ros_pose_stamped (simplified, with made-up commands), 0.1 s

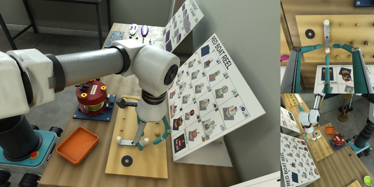R 688 -160 33, 0 0 -100, 49 87 0, 45, tips 0 -29 199, 25 15 200, -25 14 199. Base. Camera 662 -470 530, -2 73 -68, 99 8 6
pose: {position: {x: 0.6877, y: -0.1600, z: 0.0334}, orientation: {x: -0.254, y: -0.967, z: -0.001, w: 0.000}}
gripper: {position: 0.0454}
thumb: {thumb_x: 0.0000, thumb_y: -0.0292, thumb_z: 0.1994}
index: {index_x: 0.0254, index_y: 0.0145, index_z: 0.1995}
middle: {middle_x: -0.0248, middle_y: 0.0144, middle_z: 0.1994}
base: {forward: 0.0000, left: 0.0000, turn_left: 0.000}

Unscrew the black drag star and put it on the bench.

pose: {position: {x: 0.6873, y: -0.1600, z: 0.0557}, orientation: {x: -0.260, y: -0.966, z: -0.001, w: 0.001}}
gripper: {position: 0.0455}
thumb: {thumb_x: 0.0000, thumb_y: -0.0293, thumb_z: 0.1993}
index: {index_x: 0.0248, index_y: 0.0145, index_z: 0.1995}
middle: {middle_x: -0.0250, middle_y: 0.0147, middle_z: 0.1995}
base: {forward: 0.0000, left: 0.0001, turn_left: 0.000}
